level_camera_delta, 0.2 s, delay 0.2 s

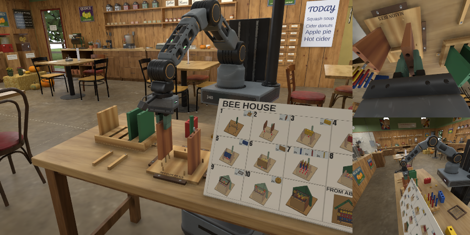R -51 305 804, 0 100 0, -91 0 42, 13. Base. Camera 468, -1 33 94, 100 3 0

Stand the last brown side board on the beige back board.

R500527499500500500494 B500500500
